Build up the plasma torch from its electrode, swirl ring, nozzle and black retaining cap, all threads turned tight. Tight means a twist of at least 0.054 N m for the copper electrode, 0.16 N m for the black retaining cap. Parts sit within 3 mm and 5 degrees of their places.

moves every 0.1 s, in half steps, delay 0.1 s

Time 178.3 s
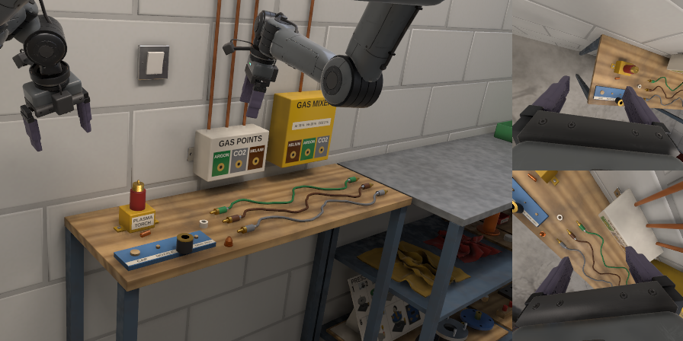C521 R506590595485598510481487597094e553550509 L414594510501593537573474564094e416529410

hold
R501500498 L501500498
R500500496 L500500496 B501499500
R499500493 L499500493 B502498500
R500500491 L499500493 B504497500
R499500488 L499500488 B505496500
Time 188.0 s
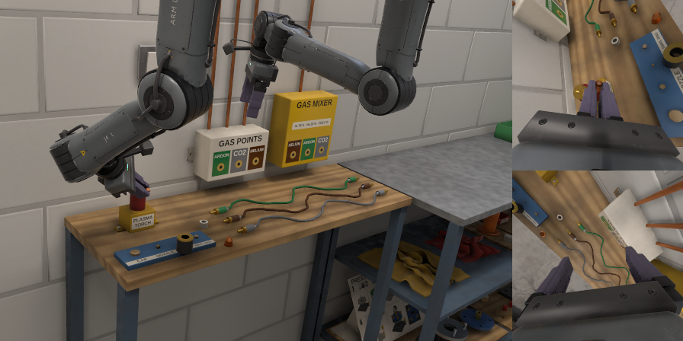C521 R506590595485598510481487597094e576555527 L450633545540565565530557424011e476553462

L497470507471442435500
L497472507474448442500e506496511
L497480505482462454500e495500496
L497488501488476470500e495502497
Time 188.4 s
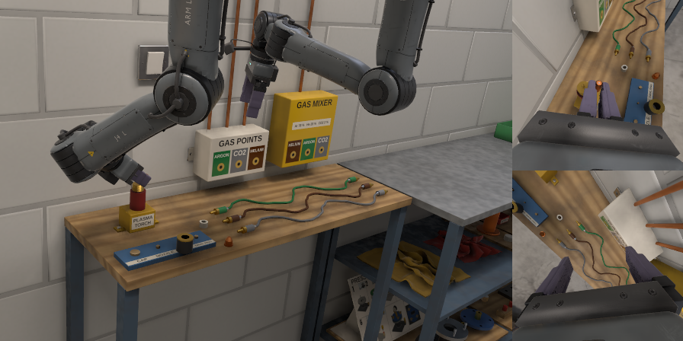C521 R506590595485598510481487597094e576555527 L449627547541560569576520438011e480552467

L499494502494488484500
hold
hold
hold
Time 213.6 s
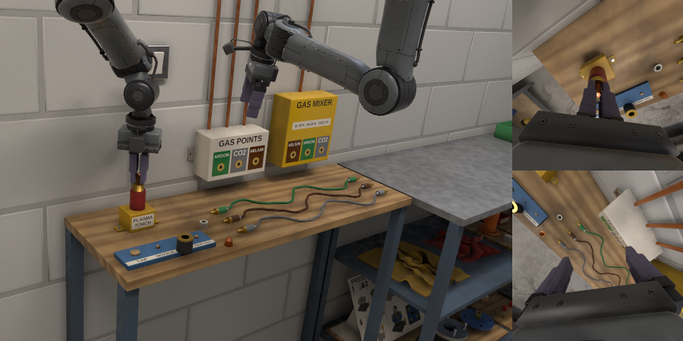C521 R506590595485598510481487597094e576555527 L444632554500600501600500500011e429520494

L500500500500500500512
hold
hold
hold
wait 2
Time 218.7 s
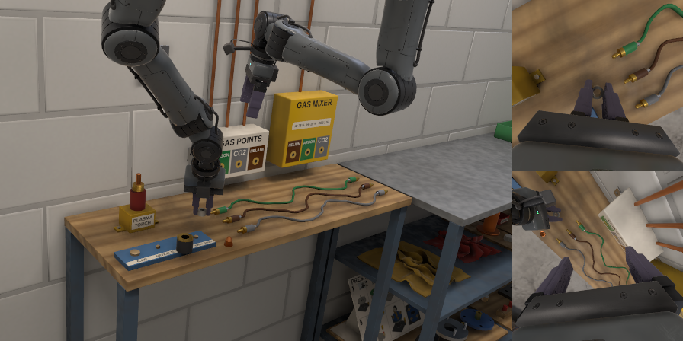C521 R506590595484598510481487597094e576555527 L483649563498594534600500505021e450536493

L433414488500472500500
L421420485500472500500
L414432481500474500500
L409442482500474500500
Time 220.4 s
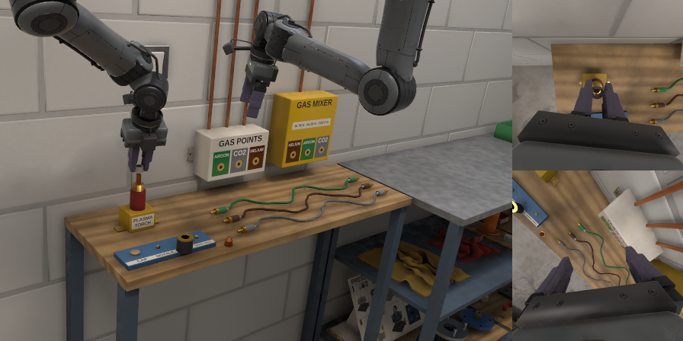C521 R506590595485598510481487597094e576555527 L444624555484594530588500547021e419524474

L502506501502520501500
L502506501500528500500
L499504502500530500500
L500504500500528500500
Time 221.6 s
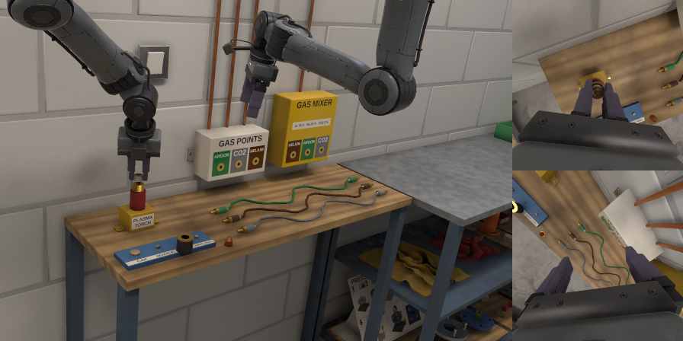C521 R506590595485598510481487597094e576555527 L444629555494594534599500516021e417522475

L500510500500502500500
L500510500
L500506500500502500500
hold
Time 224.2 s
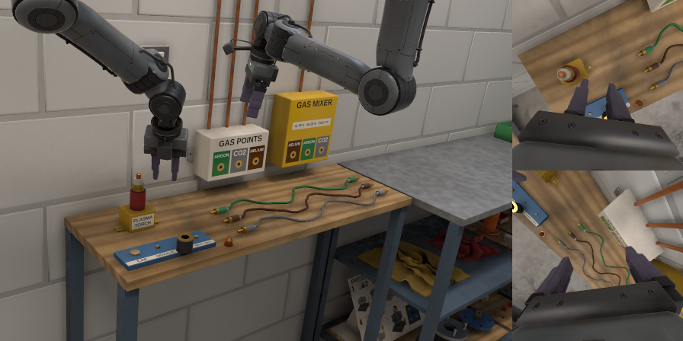C521 R506590595485598510481487597094e576555527 L461626552497594534600501506033e419523476

L601532479500516500500
L598538480500514500500
L595544481500514500500
L589552480500514500500
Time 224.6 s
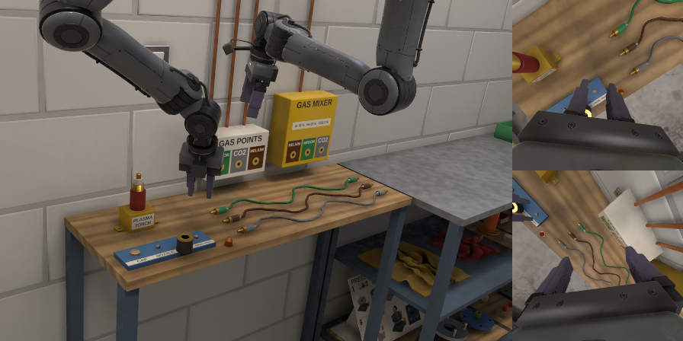C521 R506590595485598510481487597094e576555527 L485634547502594534600501493033e428530480

L579560482500514500500
L562564485501512498500
L539560492501510498500
L518546495500506500500
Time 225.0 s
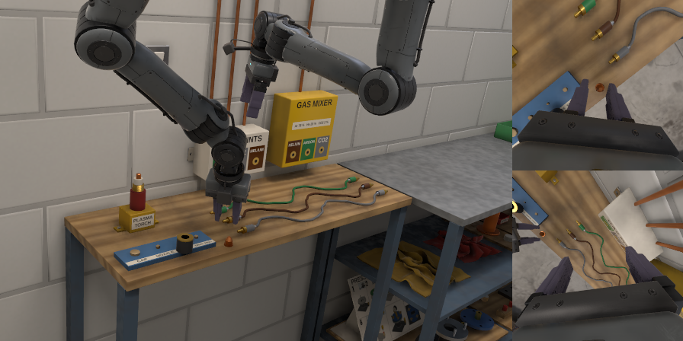C521 R506590595485598510481487597094e576555527 L500646544505594534599501484033e441537484

L507528499
L502514501
L500506500
L498502499500502500500
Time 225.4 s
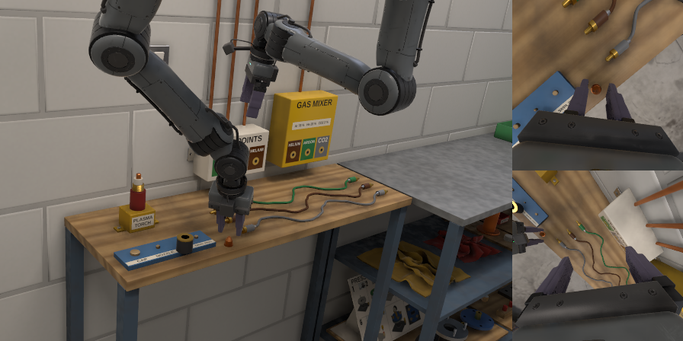C521 R506590595485598510481487597094e576555527 L503653543506594534598501482033e447539485

hold
L500500500500500500500
L501502498
L500508500
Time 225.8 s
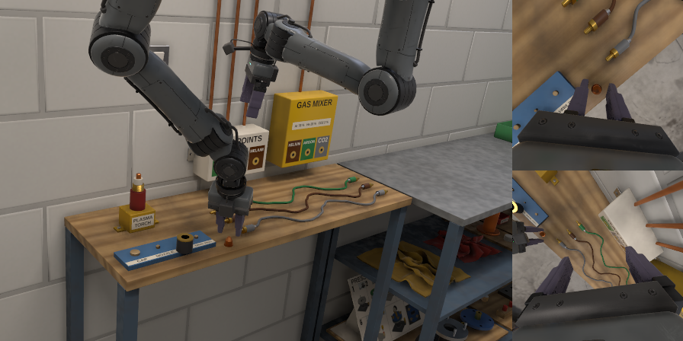C521 R506590595485598510481487597094e576555527 L503653543506594534598500481033e447539485

L500516500
L502524501
L502524501501498498500
L502516501
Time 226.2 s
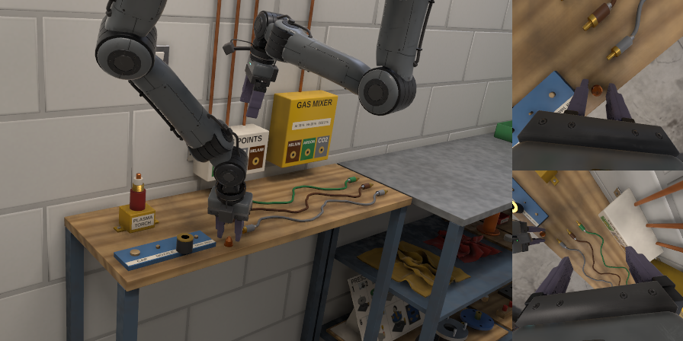C521 R506590595485598510481487597094e576555527 L503657543506594534598500481033e450540486

L498510499
hold
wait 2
L500500500500500500476
hold
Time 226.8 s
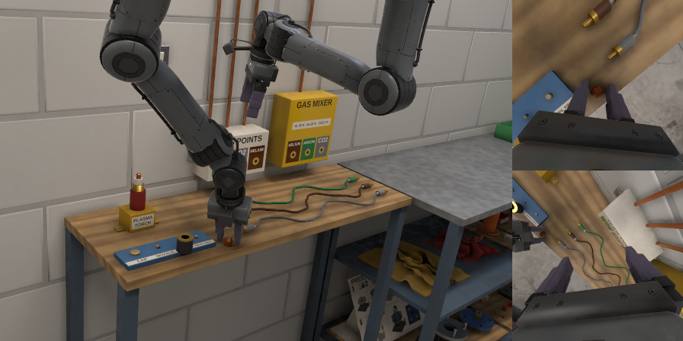C521 R506590595485598510481487597094e576555527 L503659543506594534598500482033e452541485

hold
hold
hold
hold
L500496500
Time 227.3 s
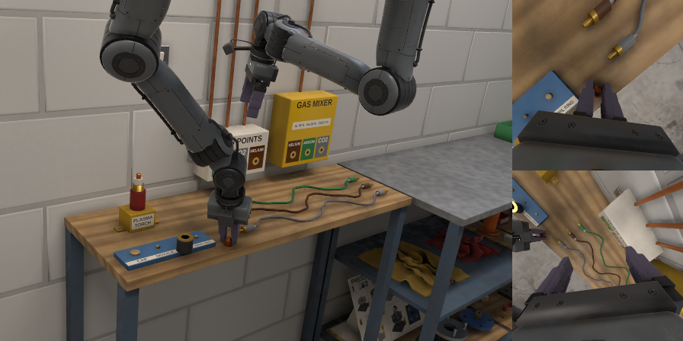C521 R506590595485598510481487597094e576555527 L503659543506594534598500482017e452541485

L500490500
L494478504499498502500
L482462505497492501500
L464446505498484499500
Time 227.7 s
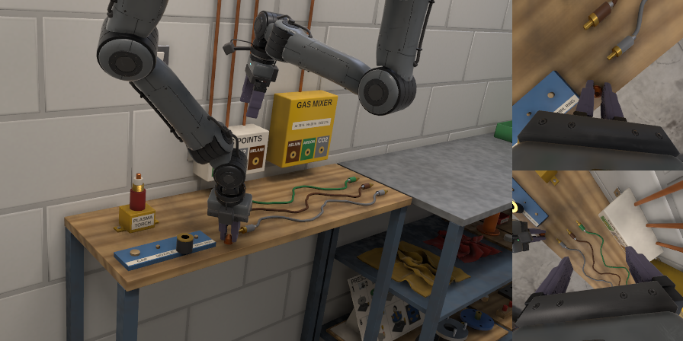C521 R506590595485598510481487597094e576555527 L502657543506594534598500483017e450540485

L441438512498478499500
L423436517498474499500
L413436521498470499500
L407440518499470502500
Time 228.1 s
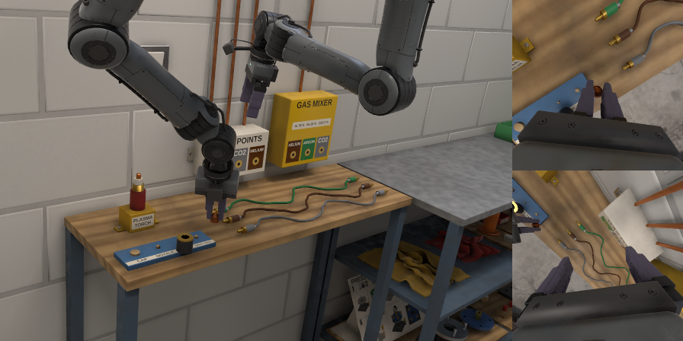C521 R506590595484598510481487597094e576555527 L493645545502594533600500495017e437535482

L407444518499470502500
L407448520500470500500
L401450522500470500500
L399452521502470501500
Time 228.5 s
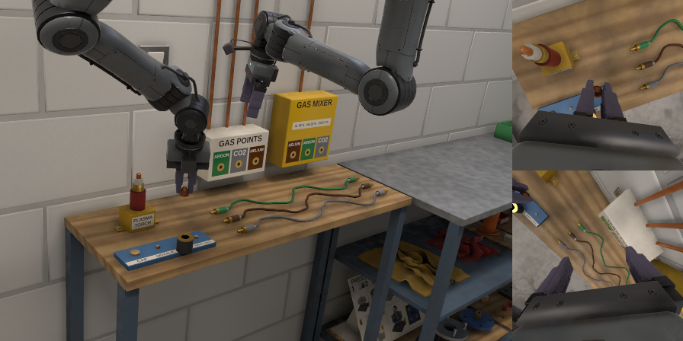C521 R506590595484598510481487597094e576555527 L473632549494594532598500518017e426530476

L405456519502470501500
L415468517502474501500
L436486514502480501500
L458500509500488500500
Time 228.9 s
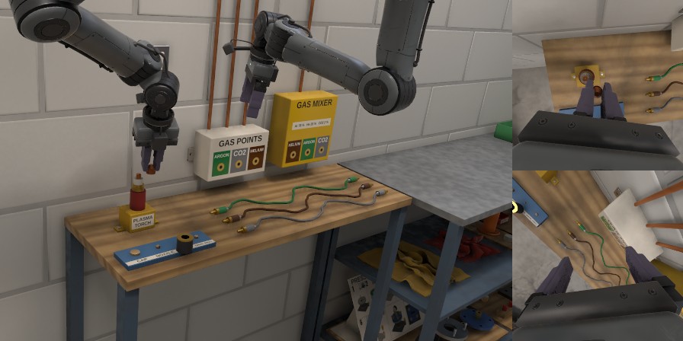C521 R506590595484598510481487597094e576555527 L451622554487594531592500540017e420526472

L480508504
L495510502499498502500
hold
hold
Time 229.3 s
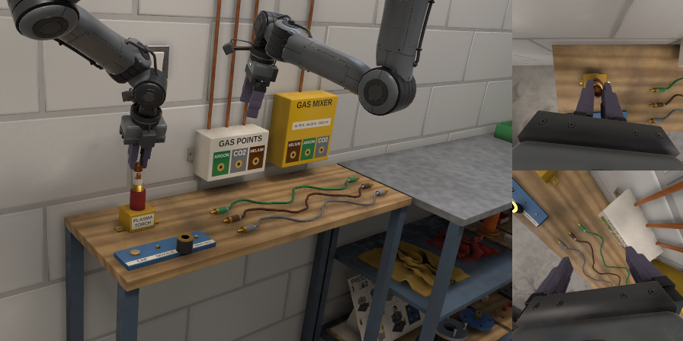C521 R506590595485598510481487597094e576555527 L443622555484594530588500547017e420525472

hold
hold
L500502500502502501500
L498506499503502499500
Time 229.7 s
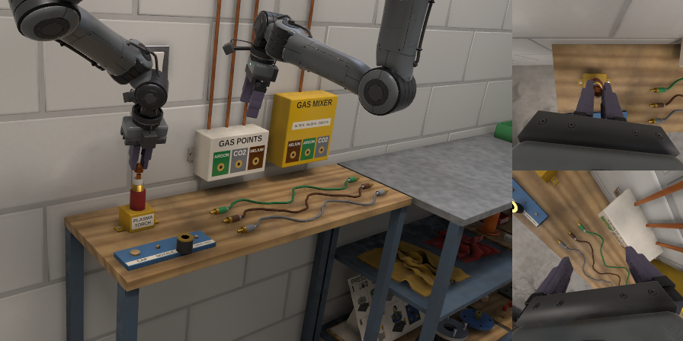C521 R506590595485598510481487597094e576555527 L443622556484594530588500547017e420525472

L500506500503510499500
L502506501500518500500
L502506501500526500500
L502504501500532500500
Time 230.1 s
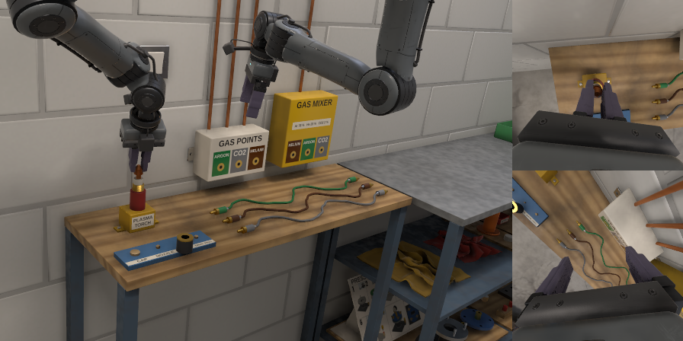C521 R506590595485598510481487597094e576555527 L444624555487594532592500538017e419525472

L500504500500530500500
L502506501500524500500
L500510500500516500500
L500512500500510500500
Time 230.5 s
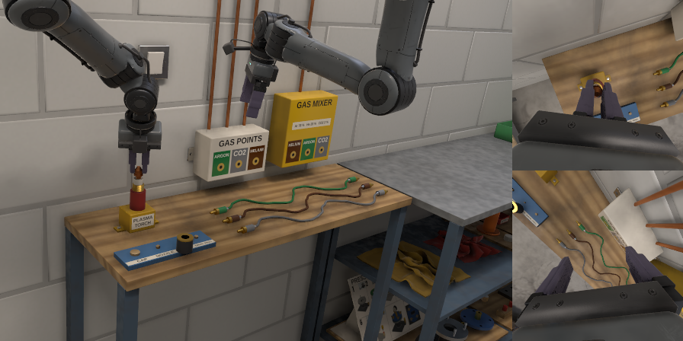C521 R506590595485598510481487597094e576555527 L444625556494594535598500518017e417522472

L500510500500506500500
L500508500500504500500
hold
hold
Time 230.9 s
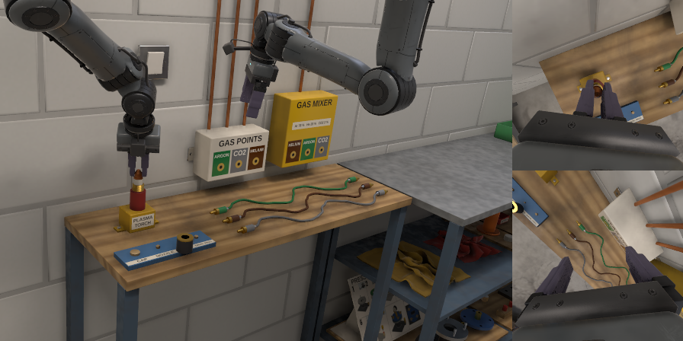C521 R506590595485598510481487597094e576555527 L444627556495594535599500514017e417522473

L501504498500500500516
hold
hold
hold
hold
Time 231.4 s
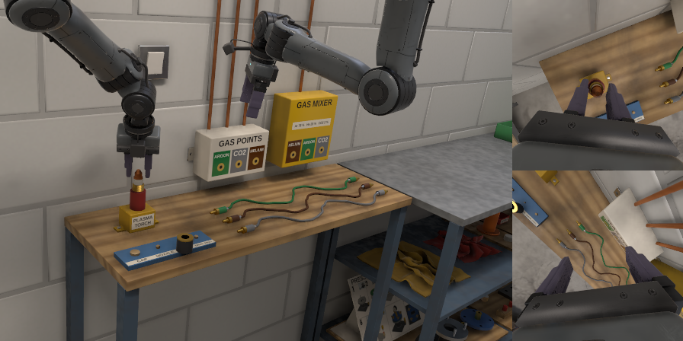C521 R506590595485598510481487597094e576555527 L444627556495594535599500514033e417522473

hold
L500496500
L500490500
L501482498500498500500
L506474492497490496500
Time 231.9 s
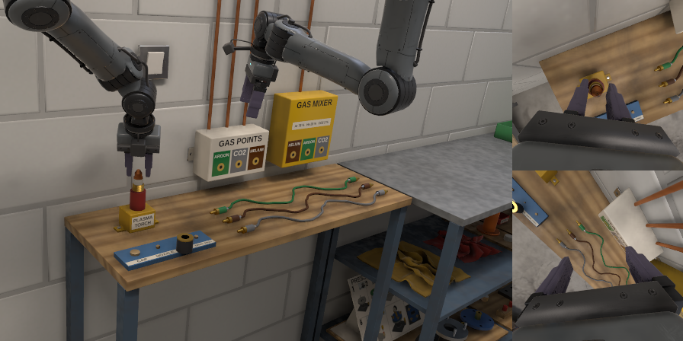C521 R506590595485598510481487597094e576555527 L444626556496594535599500514033e417522472

L519474483496474489517
L535486468492452483500
L551502453491434478500
L559514446490422475500
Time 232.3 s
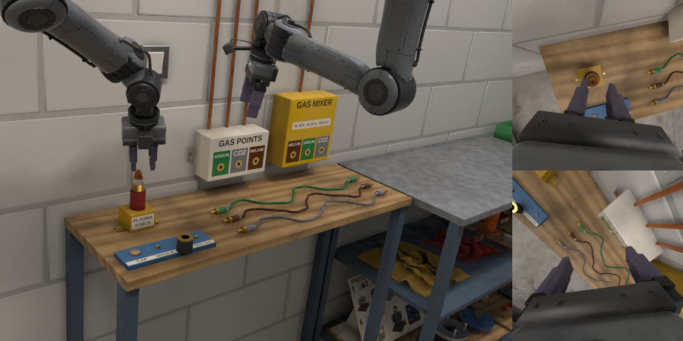C521 R506590595484598510481487597094e576555527 L448622551496595531594493534033e416523469

L561524440487414476500
L563528441486412478500
L561534445485412480500
L559542446486410482500
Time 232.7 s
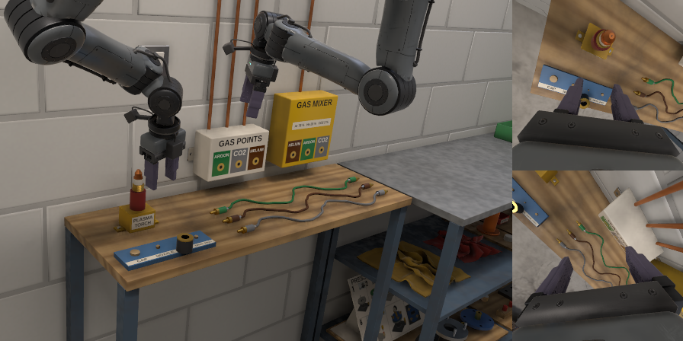C521 R506590595485598510481487597094e576555527 L460625541497598521560485578050e425534462

L555548449486410487500
L547556456485412489500
L536560466486418491500
L524560476489434495500
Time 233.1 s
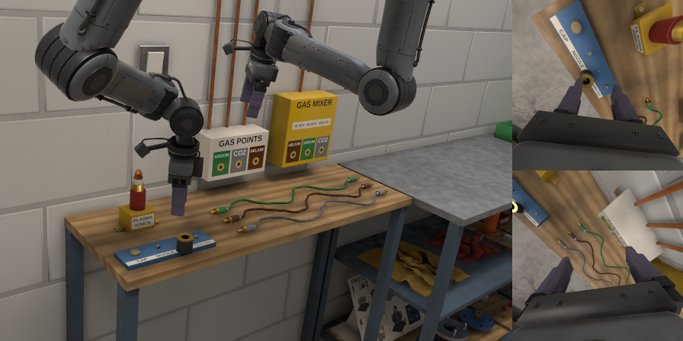C521 R506590595485598510481487597094e576555527 L473637528499600507487493599050e440545455

L516550485492454498500
L506532496496476500500
L500516500498490499500
L497506501500498500500
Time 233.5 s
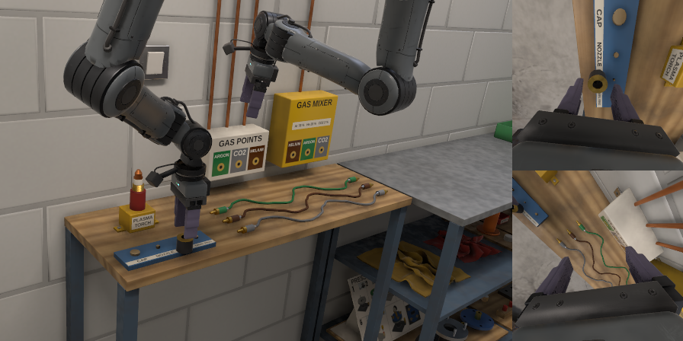C521 R506590595485598510481487597094e576555527 L477647524500600500452500588050e449549455

hold
hold
hold
L500506500
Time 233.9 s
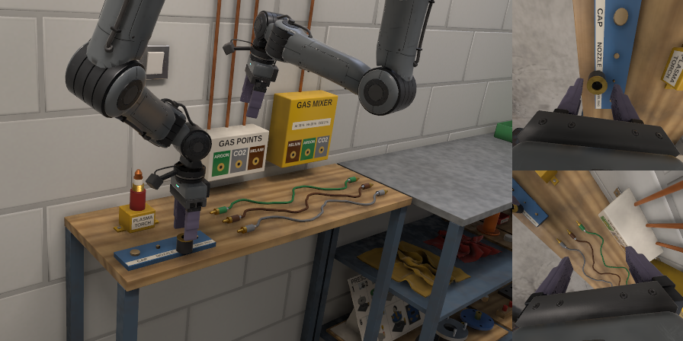C521 R506590595485598510481487597094e576555527 L477648525500600500451500587050e449549455

L503512499
L503518499
L500526500
L500526500
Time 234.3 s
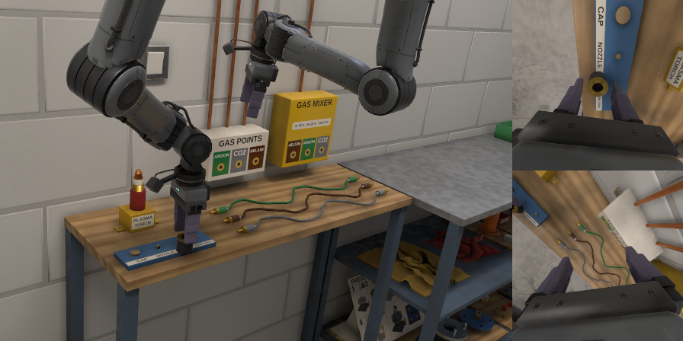C521 R506590595485598510481487597094e576555527 L477651524500600500451500587050e450549456

L499522502
L500516500
L500508500
hold
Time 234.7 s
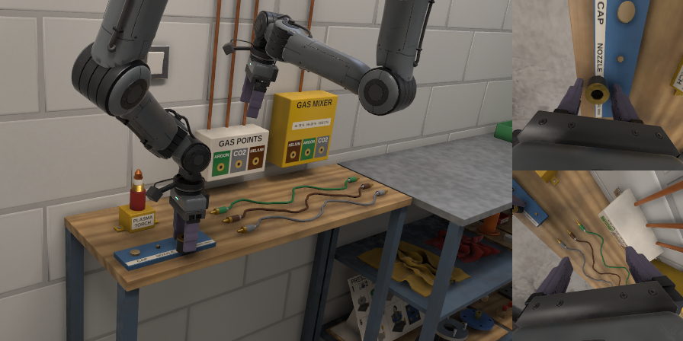C521 R506590595485598510481487597094e576555527 L477655524500600500451500587050e451549458

hold
L500500500500500500477
hold
hold
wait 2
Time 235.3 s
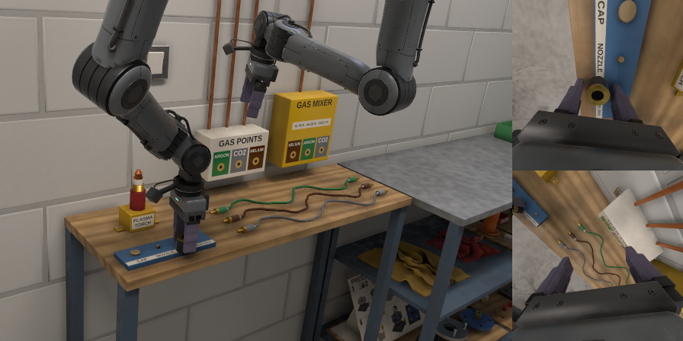C521 R506590595485598510481487597094e576555527 L477656524500600500451500587042e451549459

hold
hold
L500492500500496500500
L500484500500490500500
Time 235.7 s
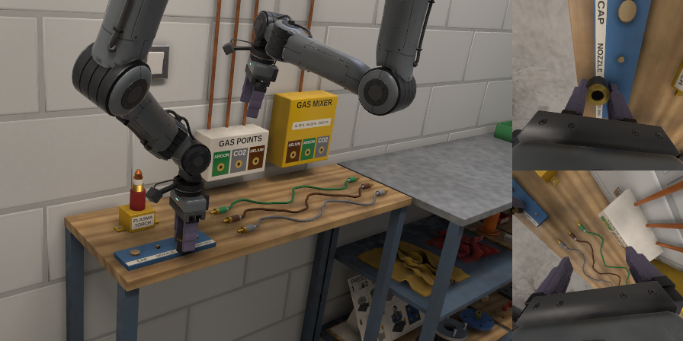C521 R506590595485598510481487597094e576555527 L477656524500600500451500587037e451549459

L497472501498470499500
L496460505498446499500
L492456507500426500500
L489456508500412500500
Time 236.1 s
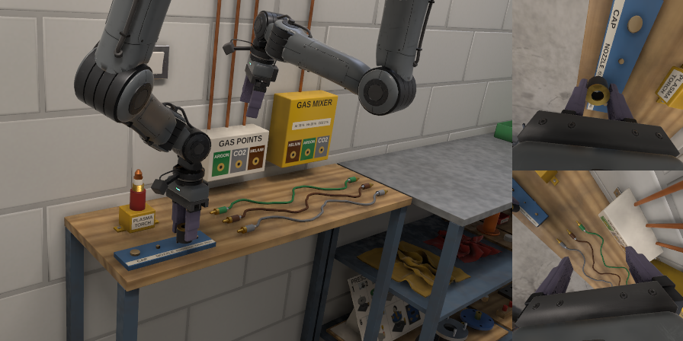C521 R506590595485598510481487597094e576555527 L477648525500600500427500569037e453550454

L485456513500404500500
L483458518500402500500
L477460520499402502500
L475462521499402502500
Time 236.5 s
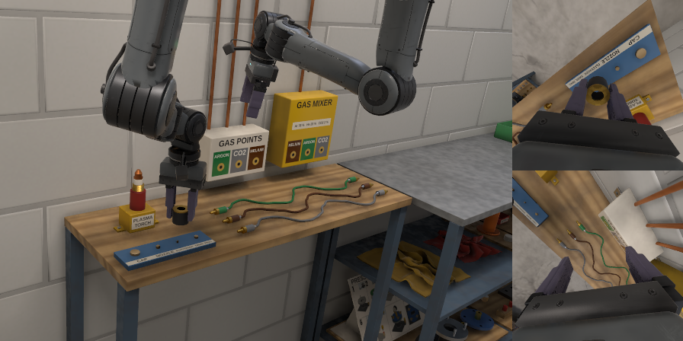C521 R506590595485598510481487597094e576555527 L473639528501600500400501502037e464553446

L474464523500402500500
L476466524500406500500
L473468525499408502500
L472470527499406502500
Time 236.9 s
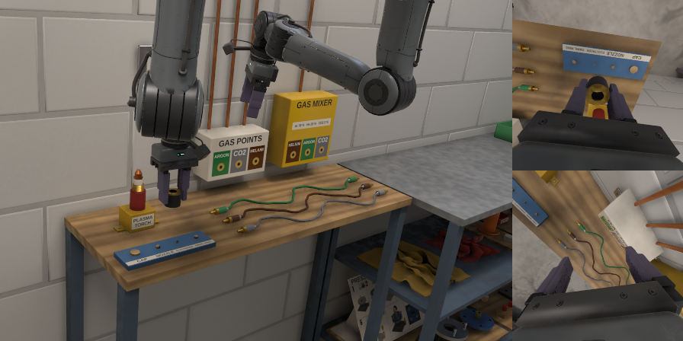C521 R506590595485598510481487597094e576555527 L467631533501600500425500434037e475555446

L469470528500404500500
L469472528502404501500
L467474529499402502500
L467474529499402502500
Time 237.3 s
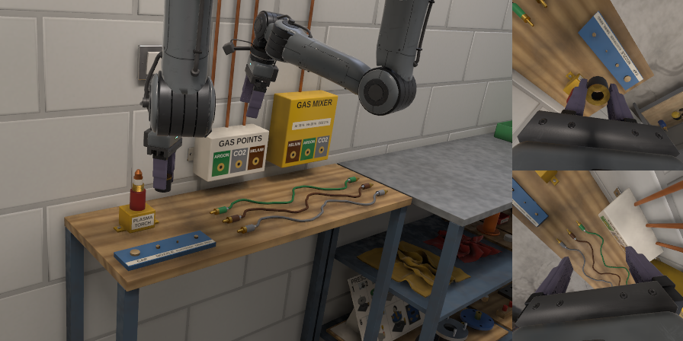C521 R506590595485598510481487597094e576555527 L461625539500600500489500401037e479555451

L468476531500404500500
L468478529500408500500
L467480529499408502500
L467482529499406502500
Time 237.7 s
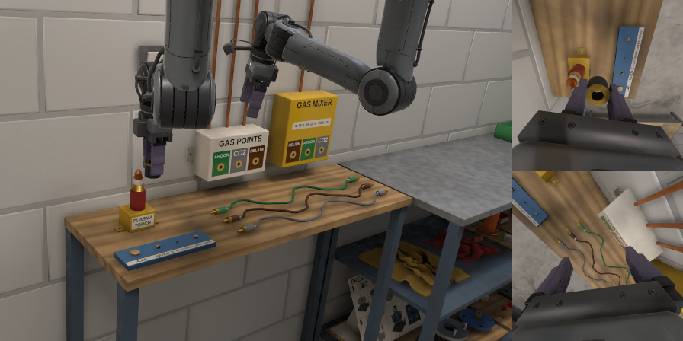C521 R506590595485598510481487597094e576555527 L454620545501600500551500414037e478554459

L466484530500406500500
L468488531500410500500
L473500525499426502500e493490539
L481510517499446502500
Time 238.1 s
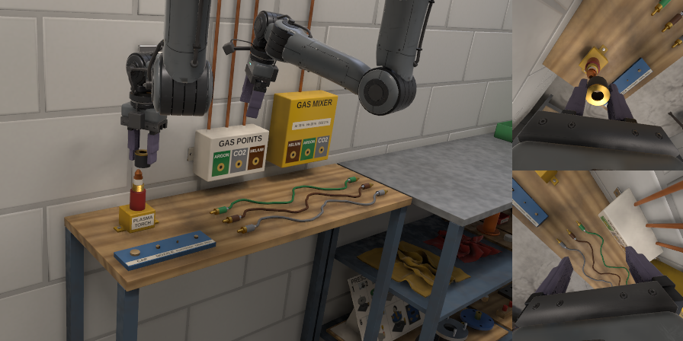C521 R506590595485598510481487597094e576555527 L447617551501600500595499468037e476552470

L488512507500470500500
L496510505500488500500
hold
L501502498
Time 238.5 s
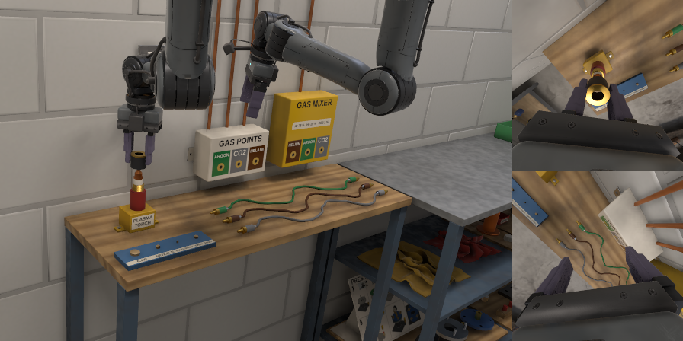C521 R506590595485598510481487597094e576555527 L444619554500600500600500495037e477550475

hold
hold
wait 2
Le498502490
hold
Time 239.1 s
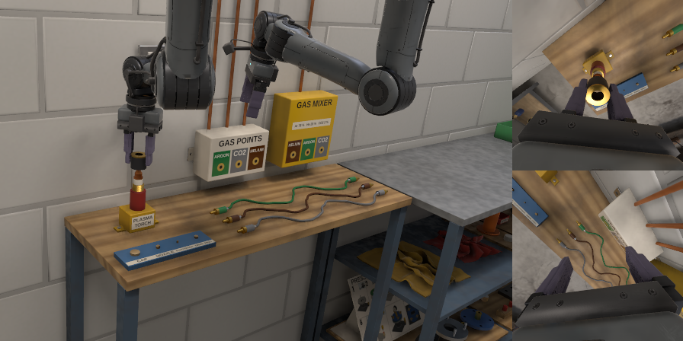C521 R506590595485598510481487597094e576555527 L444619554500600500600500495037e477550474

L500502500
L501504503503500499500
L501512503e504502497
L500522500
